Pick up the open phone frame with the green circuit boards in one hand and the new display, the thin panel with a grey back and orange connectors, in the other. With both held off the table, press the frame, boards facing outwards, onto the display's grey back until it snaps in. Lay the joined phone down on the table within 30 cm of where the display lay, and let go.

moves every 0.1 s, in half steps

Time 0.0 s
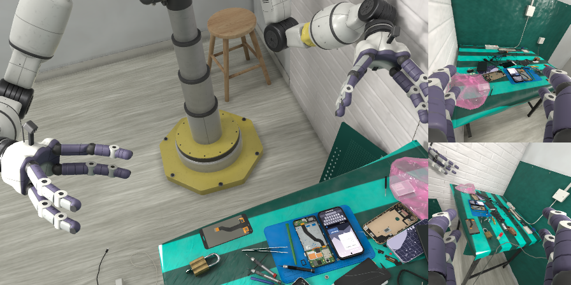C548 R404681381593519468478458412202t529383735i529616735m471616735r471384735e288715507 L587704445487527404402485509201t529617735i529383734m471383734r471617734e534744602

Rt500501500i500499500m500499500r500501500 Lt500499500i500501500m500501500r500499500
R510500499502502500500t500512500i500488500m500488500r500512500 L492496501496502497500t500488500i500512500m500512500r500488500
R528498502504508501500 L480488501491504495500i500512500m500512500r500488500
R554494503512516504500t500510500i500489500m500489500r500511500 L458480500481506489500t500490500i500511500m500511500r500489500
R576490504519526507500t500506499i500490499m500490499r500510499 L437470502472510486500t500494500i500511500m500511500r500489500
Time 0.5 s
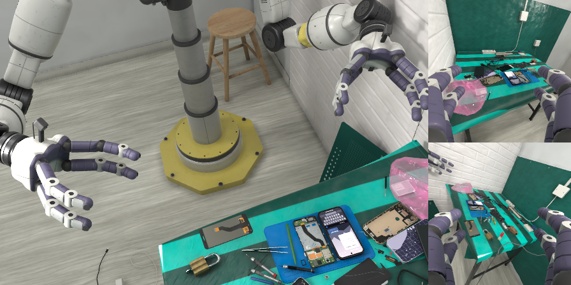C548 R411681381590522463473463411181t529396735i529603735m471603735r471397735e288714507 L582700445485519403401491514181t529604735i529397735m471397735r471603735e532746604

R586484505523532507500t500505500i500489500m500489500r500511500e512488473 L425466502466512483500t500495500i500511500m500511500r500489500
R584480507523534507500t500506500i500489500m500489500r500511500e555518469 L427464503464512483500t500494500i500511500m500511500r500489500
R578478506524536505500t500507500i500488500m500488500r500511500e580528460 L431466501466512485500t500493500i500511500m500511500r500489500
R576478502525538507500t500508500i500489500m500489500r500511500e590516445 L428466499466514485500t500492500i500511500m500511500r500489500
R582476503527540508500t500508500i500490500m500490500r500510500e608502428 L423460500462516483500t500492500i500511500m500511500r500489500
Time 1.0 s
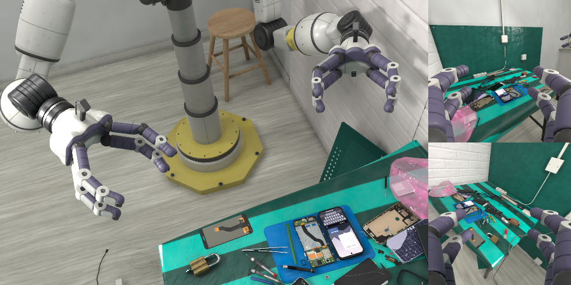C548 R431677381573538443447480418152t529408735i529585735m471585735r471415735e301716497 L562690445476494403403512523152t529592735i529414735m471414735r471585735e524749612

R587474501529544510500t500509500i500495500m500495500r500504500 L419460502460516483500t500492500i500511500m500511500r500489500
R589476502531546510500t500509500i500497500m500497500r500503500 L419460502460516483500t500492500i500512500m500512500r500489500e475502503
R589476500531544510500t500503500i500498500m500498500r500502500 L419460500462516483500t500491500i500512500m500512500r500489500
R591478500533544510500t500509501i500480500m500480500r500521500 L418456497460516481500t500491500i500512500m500512500r500488500
R595482500533544510500t500503500i500499500m500499500r500501500 L416456497460516481500t500490500i500512500m500512500r500488500
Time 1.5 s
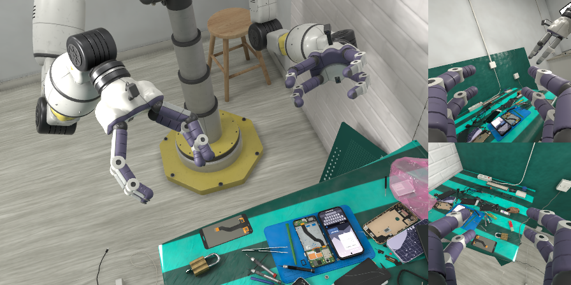C548 R452672380545559433419496442127t529419735i529572735m471572735r471428735e338711476 L541678445462468414411537526121t529579735i529432735m471432735r471568735e518750613

R603492501533544510500t500512500i500486500m500486500r500514500e671424426 L414456497460518481500t500490500i500512500m500512500r500488500
R607506500531542510500t500499500i500510500m500510500r500490500e661420442 L409454498458518478500t500490500i500512500m500512500r500488500e477482447
R591524498525534509500t500498500e631440469 L418454497462516479500t500490500i500512500m500512500r500488500
R564544500517522506500 L432462495468514484500t500489500i500505500m500505500r500495500
R534550502510512503500 L448470497478512487500t500488500i500505500m500505500r500495500
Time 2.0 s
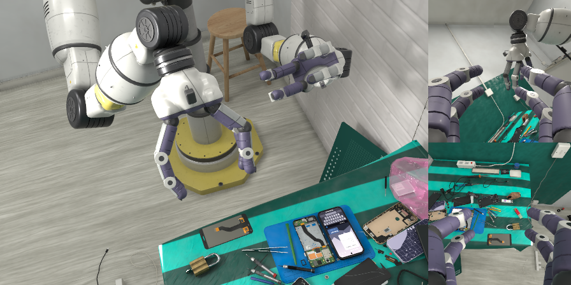C548 R471676380522575437406500467133t529420735i529579735m471579735r471421735e375697465 L522667446447451431421557521091t529564735i529447735m471447735r471554735e512746602

R514544500 L464482497485508492500t500488500r500497500e521494481
R504526501 L484490500493504495500t500497499i500507499m500507499r500493499e525500495
R500510502 L494498501t500485497i500525495m500525495r500475495
Lt500494499i500507499m500507499r500493499
Lt500482497i500518496m500518496r500482496
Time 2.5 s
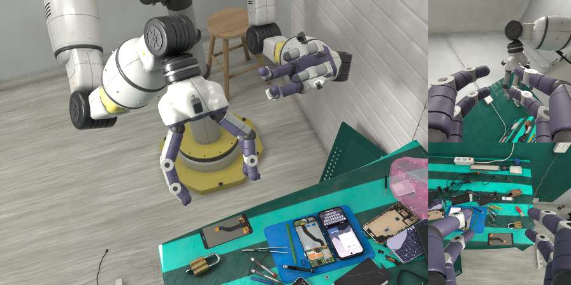C548 R473683380520576438405500469134t529420735i529580735m471580735r471420735e376699467 L517665446443449436424562519058t529546733i529463732m471463732r471537732e515745599

R500500500 Lt500504502i500485503m500485503r500514503
Lr500513502
Lt500509502
hold
hold
R500504500e505508505 L500504500
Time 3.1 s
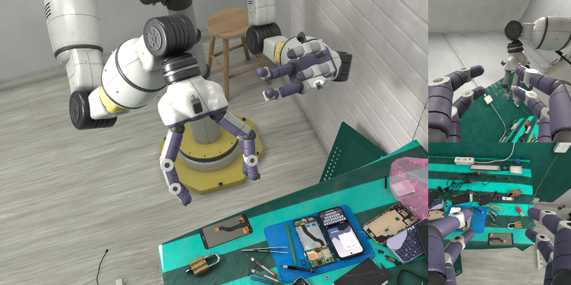C548 R473683380521576438405500468134t529420735i529580735m471580735r471420735e376699467 L517665446442449436424562519074t529550735i529450735m471450735r471550734e515745599

R500512500e522528515 L500512500e506512501
R502526500e535548525 L500524500e508526503
R502538500e541562528 L502536500e508538501
R500546500e539568529 L500546500e506544501
R500554500e538572531 L500554500e504546503
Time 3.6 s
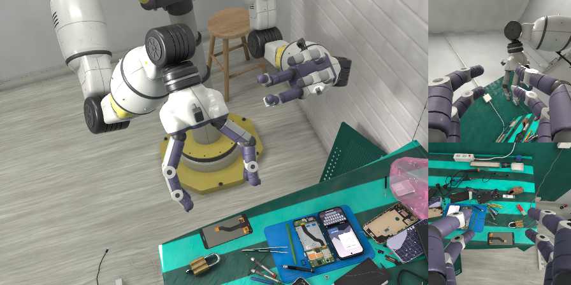C548 R473690380522576439405501468135t529420735i529580735m471580735r471420735e383711472 L517672446442449436424562519074t529550735i529450735m471450735r471550734e516752600

R502554500e533568528 L500554500e502546502
R502552500e529564524 L500552500e502546502
R500546500e526558520 L500546500e502544500
R500540500e522552515 L500538500e502542498
R500540500e522550513 L500540500e504544499
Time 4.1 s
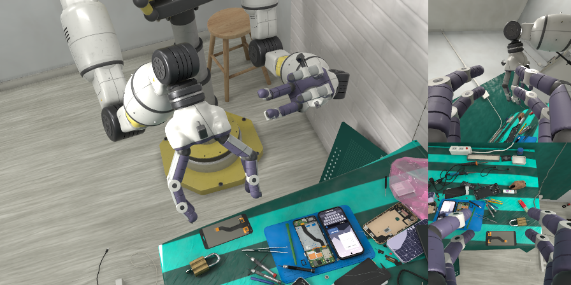C548 R473702380521576438405501468135t529420735i529580735m471580735r471420735e391726478 L517684446442449436424562519075t529550735i529450735m471450735r471550734e517763600

R500544500e522552515 L500544500e504546501
R502546500e522554517 L500548500e502544500
R500544500e522552515 L500544500e502544500
R500544500e522552515 L500544500e502544500
R500544500e522552515 L500542500e502544500
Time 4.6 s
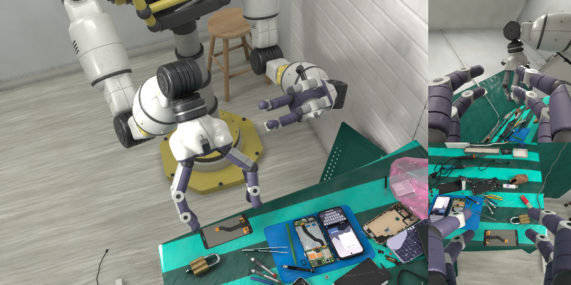C548 R473714380521576438405501468135t529420735i529580735m471580735r471420735e396739482 L517696445442449436424562519075t529550735i529450735m471450735r471550734e517775601

R500544500e522550515 L500544500e502544500
R502546500e526552518 L500546500e502544500
R502544500e526550516 L502544500e502544500
R500544500e526550518 L500544500e502546500
R500544500e530550520 L500542500e504546499
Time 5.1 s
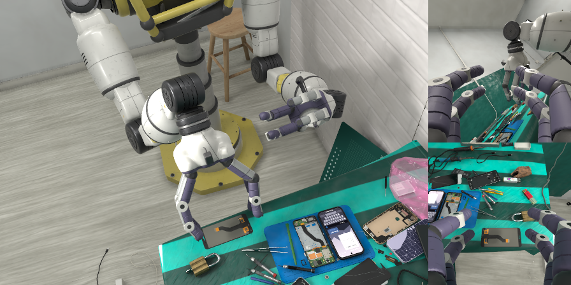C548 R473725380521576438405501468135t529420735i529580735m471580735r471420735e402752486 L517707445442449436424562519075t529550735i529450735m471450735r471550734e518786601

R500542500e535550523 L500542500e504546501
R502534500e540544521 L500534500e504544499
R500524502e540534519 L500524502e504536497
Re540520521 L500514500e504522499
L500504500
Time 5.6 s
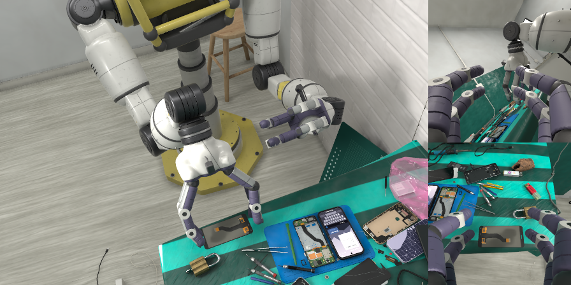C548 R473733380522576438405501468135t529420735i529580735m471580735r471420735e412762491 L517715446442449436424562519075t529550735i529450735m471450735r471550734e519796600

hold
hold
hold
hold
R498504498
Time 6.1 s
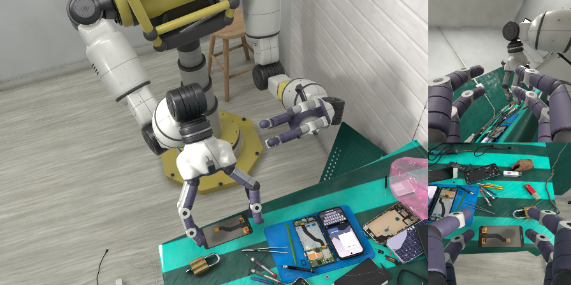C548 R473732380521576438405500468135t529420735i529580735m471580735r471420735e413762492 L517714446442449436424562519075t529550735i529450735m471450735r471550734e519796600

R498508498
R498512498
R498514500
R496514497
R496512497500502500500
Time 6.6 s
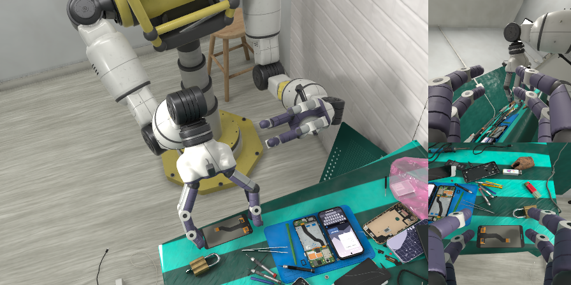C548 R472735380521576438405500468135t529420735i529580735m471580735r471420735e412763493 L517715446442449436424562519075t529550735i529450735m471450735r471550734e519796600

R498512498
R498512500
R498512500
R498512498
R500512498
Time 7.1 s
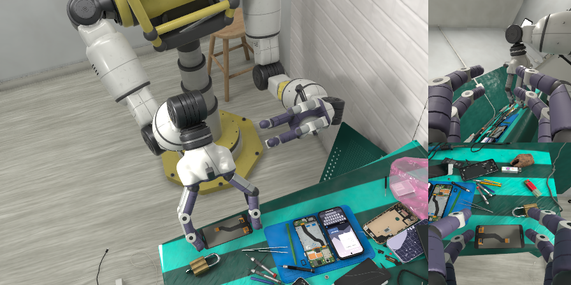C548 R472738379520576438405500469135t529420735i529580735m471580735r471420735e411765494 L517715446442449436424562519075t529550735i529450735m471450735r471550734e519796600

R500514500
R500512500
R500512500
R500500500
hold
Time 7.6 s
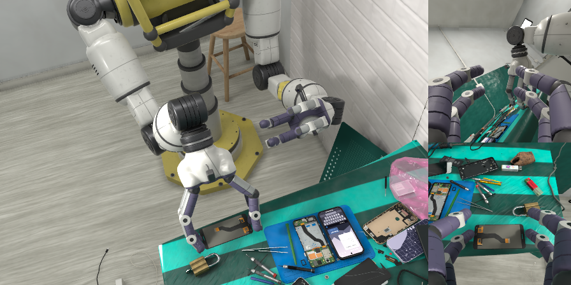C548 R472740379520576438405500469135t529420735i529580735m471580735r471420735e411766495 L517715446442449436424562519075t529550735i529450735m471450735r471550734e519796600

hold
hold
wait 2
Rt500505500i500499500m500499500r500501500
R500500502t500514500i500489500m500489500r500511500
hold
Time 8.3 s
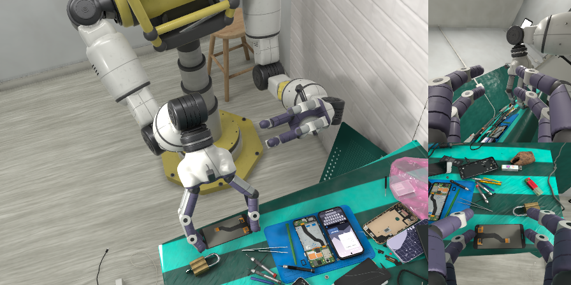C548 R472740380520576438405500469120t529429735i529575735m471575735r471425735e411766495 L517715446442449436424562519075t529550735i529450735m471450735r471550734e519796600

Rt500508500i500489500m500489500r500511500
Ri500488500m500489500r500511500
Rt500509500i500488500m500488500r500512500
Rt500511500i500488500m500500499r500500499
Rt500511500i500488500
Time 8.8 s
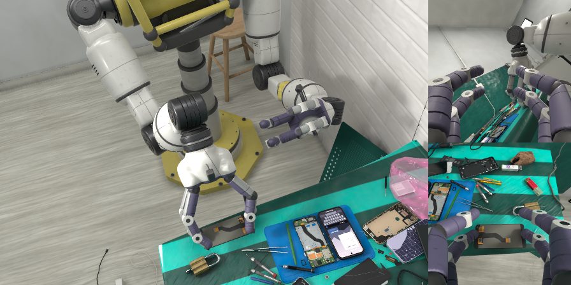C548 R472740380520576438405500469093t529441735i529559735m471570735r471430735e411766495 L517715446442449436424562519075t529550735i529450735m471450735r471550734e519796600

Rt500512500i500489500
Rt500502499i500497499m500494500r500506500
Rt500504498i500492498m500486500r500514500
Rt500507497i500486496m500477498r500523498
Rt500510498i500484497m500475498r500525498
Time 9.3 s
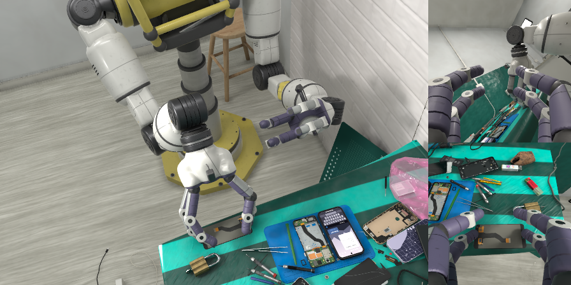C548 R472740380520576438405500469063t529453733i529542732m471570735r471430735e411766495 L517715446442449436424562519075t529550735i529450735m471450735r471550734e519796600

Ri500490498
hold
hold
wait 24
R500482502
R501462504498498498500
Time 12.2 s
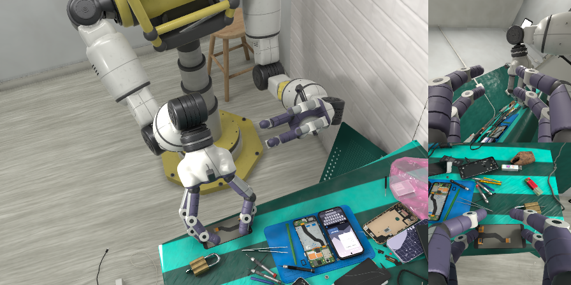C548 R472739380520576438405500469052t529458732i529535731m471570735r471430735e411765495 L517715446442449436424562519075t529550735i529450735m471450735r471550734e519796600

R505434511502488488500
R510420519505474476500
R513414526506462467500e514474484
R516420532507456461500e514478488
R518434535507454459500e517482492
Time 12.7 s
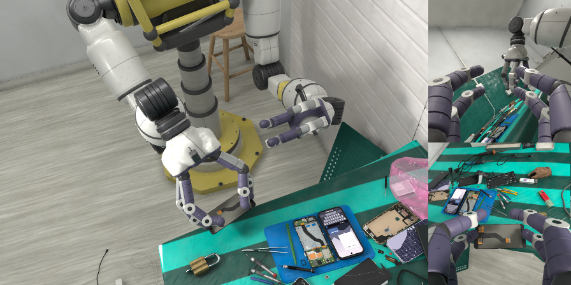C548 R475722385545571446414517452052t529458732i529535731m471570735r471430735e415760491 L517714446442449436424562519075t529550735i529450735m471450735r471550734e519796600

R521440537508452455500e502488486
R525444540508450453500e465498473
R525450538510450455500e434508465
R529454542508448453500e420514465
R532460547508448451500e423520474
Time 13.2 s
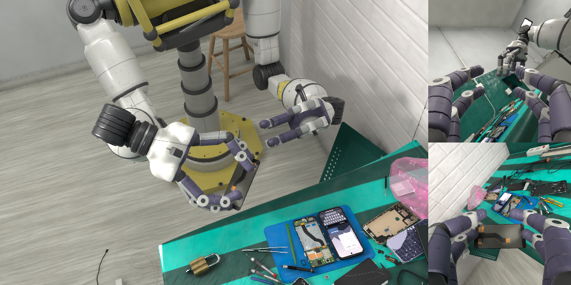C548 R484705397587546482459549423052t529458732i529535731m471570735r471430735e406759485 L517715446442449436424562519075t529550735i529450735m471450735r471550734e519796601

R534466549508448451500e428522482
R538470551510450451500e458516495 L498498498
R543476556510454455500e507508511 L493492493
R549484559508458457500 L486488484
R549496555506466467500 L475478473
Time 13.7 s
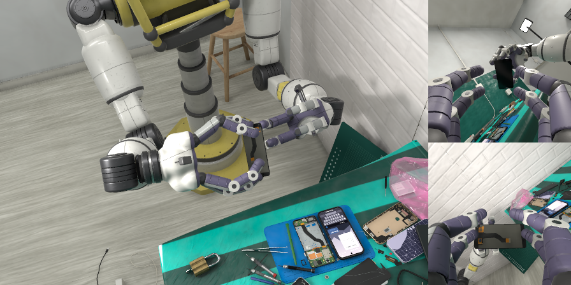C548 R495696413597510524514560421052t529458732i529535731m471570735r471430735e401762484 L516713444442449436424562519075t529550735i529450735m471450735r471550734e518796599

R542506546505476476500 L465470463
R532508536502488486500 L463468461
R519510523501496496500 L470476468
R509506511 L481482479
L486490486
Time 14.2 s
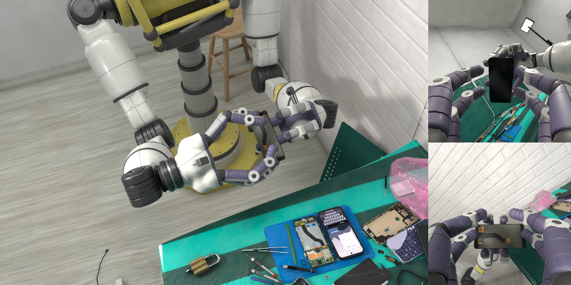C548 R502697421594498535529559425052t529458732i529535731m471570735r471430735e406763489 L508707436442448437424562519075t529550735i529450735m471450735r471550734e516792591

L495496493
hold
hold
hold
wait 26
L498502498t500489500i500511500m500511500r500490500
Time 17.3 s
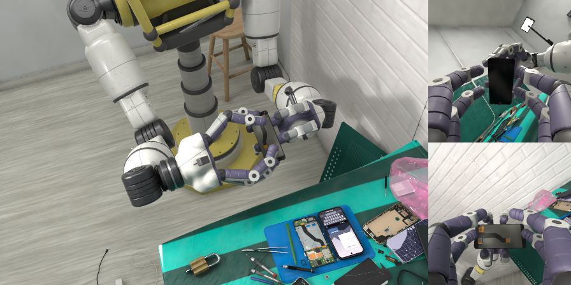C548 R502698421594499535529560425052t529458732i529535731m471570735r471430735e406763489 L507706435442449436424562519075t529550735i529450735m471450735r471550734e516792591

L496504497500502500500t500488500i500513500m500513500r500488500
Lt500488500i500513500m500513500r500488500
Lt500488500i500513500m500513500r500488500
Lt500489500i500511500m500511500r500489500
Lt500498499i500505498m500505498r500497499
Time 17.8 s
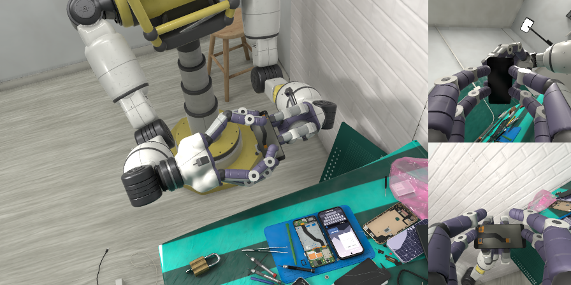C548 R502697421594499535529560425052t529458732i529535731m471570735r471430735e406763489 L507707435442449437424562520040t529532735i529466735m471466736r471536735e516792591

Lt500499498i500506497m500506497r500494497
Lr500494497
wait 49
R502500500t500497501i500503501m500477498r500522498
Rt500484502i500518503m500489499r500510499
Rt500469503i500537504m500504500r500496500
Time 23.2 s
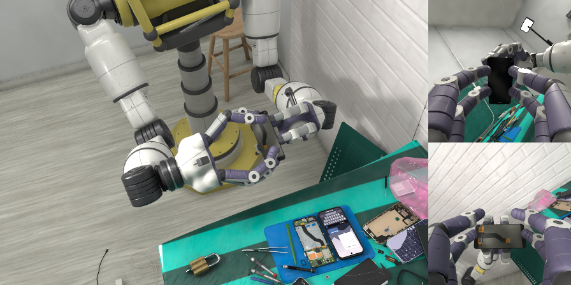C548 R502698421594499535529560425071t529448734i529545733m471570735r471430735e406763489 L507707435442449437424562520040t529533734i529467734m471467734r471537734e516792591

Rt500467501i500541502m500511500r500489500
Rt500478500m500512500r500488500
R498500498r500492499
R497498496t500497500m500503500r500498500
R495494493
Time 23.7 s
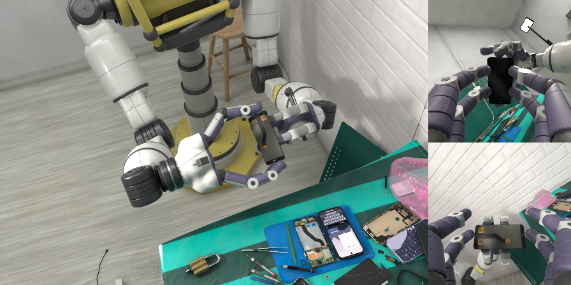C548 R502697421594499535529560425134t529420735i529580734m471581735r471420734e406763489 L507707435442449437424562520040t529533734i529467734m471467734r471537734e516792591

R488488486
R479482473m500499500
R475472444493498505500
R478468418484498512500
R499476403475496519500e453392393
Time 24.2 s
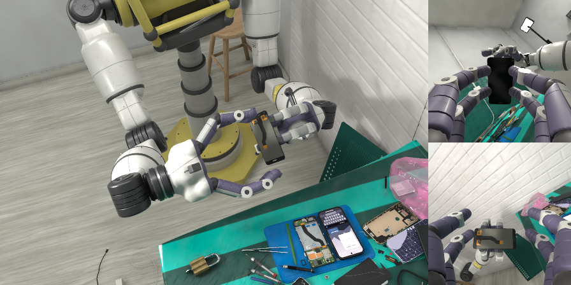C548 R497692408593505537528556422135t529420735i529580734m471580735r471420735e402754478 L507707435442449437424562520040t529533734i529467734m471467734r471537734e516792591

R523496402471496524500e449380395 L500500500
R544516409466498528500
R555530422462500529500
R563538436460500531500
R568544442459500533500 L500500500500500500500
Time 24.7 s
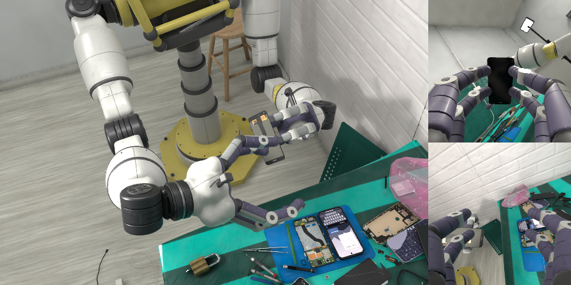C548 R509699388585536538525536410135t529420735i529580734m471580735r471420735e397721457 L507707434442449437424562520040t529533734i529467734m471467734r471537734e516792591

R568550446459500535500
R569556453457502535500
R566562458457502533500
R568570460460500531500
R563576466464500528500
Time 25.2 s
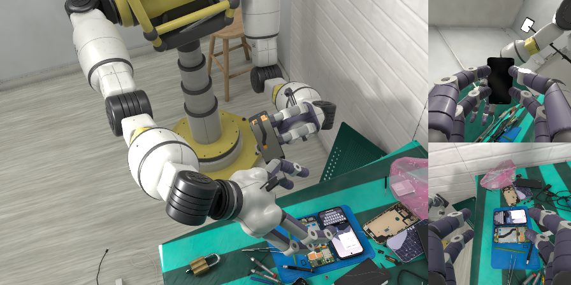C548 R524714378572563527524513404135t529420735i529580734m471580735r471420735e408694454 L507707434442448437424561520040t529533734i529467734m471467734r471537734e515792591

R556580471469502524500
R543580477476502517500
R528570484485502510500
R515552490491504505500
R509534493
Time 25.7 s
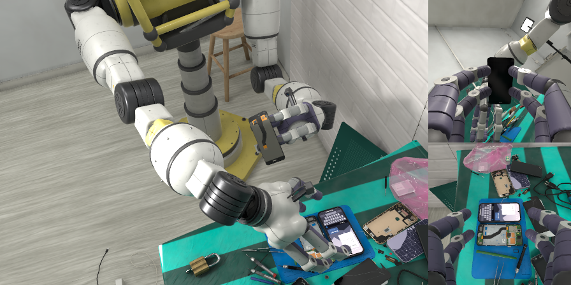C548 R532732373564575517524501403135t529420735i529580734m471580735r471420735e417686457 L507707434442449437424562520040t529533734i529467734m471467734r471537734e516792591

hold
hold
R502500500
hold
hold
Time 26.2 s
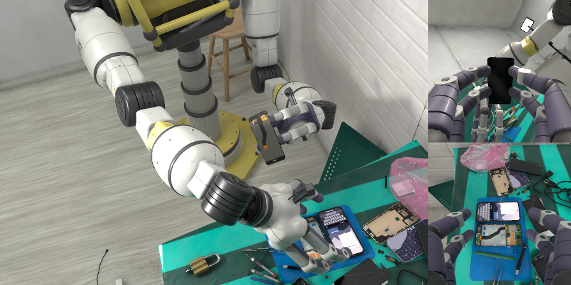C548 R533734372564576515523500403135t529420735i529580734m471580735r471420735e416689457 L507707435442449437424562520040t529533734i529467734m471467734r471537734e516792591

hold
R502504502
R504510503
R504516503500502500500
R502518502
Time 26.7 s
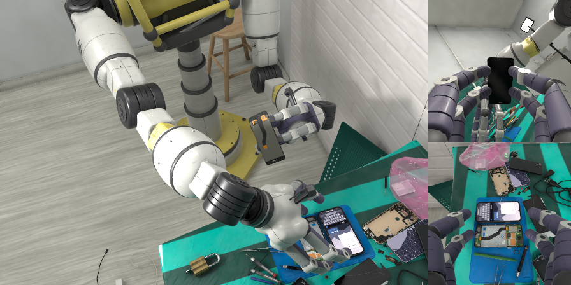C548 R534736373564576515522500403135t529420735i529580734m471580735r471420735e416691458 L507707435442449437424562520040t529533734i529467734m471467734r471537734e516792591

R500518502
R500512500
R500508500
hold
hold
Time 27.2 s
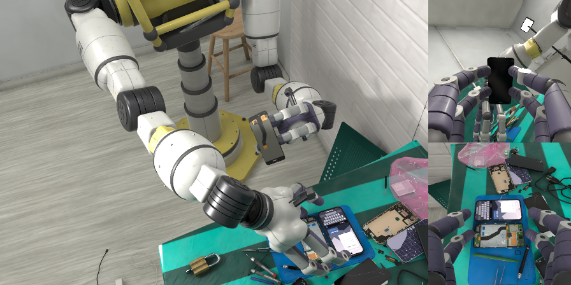C548 R534738373564576515522500403135t529420735i529580734m471580735r471420735e416694458 L507707435442449437424562520040t529533734i529467734m471467734r471537734e516792591

hold
R500502500t500506500i500493500m500495500r500505500
R500504500t500512500i500487500m500488500r500511500
Rr500511500
Rt500507500i500488500m500488500r500512500
Rt500504500i500488500m500488500r500500499
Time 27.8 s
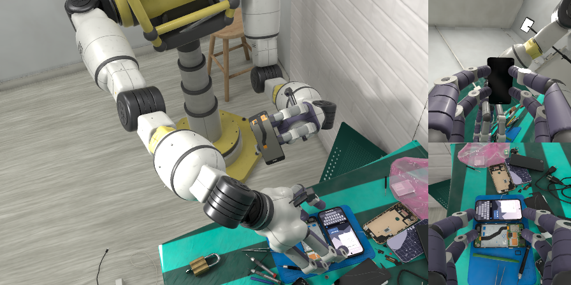C548 R534739373564576515522500403108t529432735i529566734m471569735r471430735e416695458 L507707435442449437424562520040t529533734i529467734m471467734r471537734e516792591

Rt500507500i500488500m500500499r500498500
Rt500511500i500488500m500501500
Rt500512500i500488500m500503500
Rt500512500i500495500
Rt500505500i500495500
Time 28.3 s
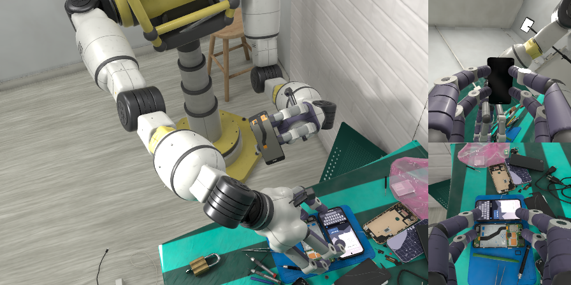C548 R534739373564576515522500403079t529446735i529550734m471569735r471427735e416695458 L507707435442449437424562520040t529533734i529467734m471467734r471537734e516792591

Rt500505500
Rt500502500i500497500m500497500r500503500
Rt500507498i500491498m500489499r500511499
Rt500502500i500499500m500490500r500510500
Rt500502500i500498500m500496500r500504500
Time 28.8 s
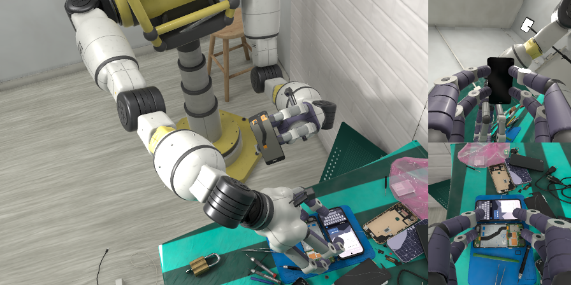C548 R534739373564576515522500403065t529453734i529544733m471568735r471429735e416695458 L507707435442449437424562520040t529533734i529467734m471467734r471537734e516792591

Rt500506499i500492499m500487499r500513499
Rt500513497i500482496m500478497r500522498
Rt500513497i500481495m500475497r500525498
Ri500488497
Ri500496499
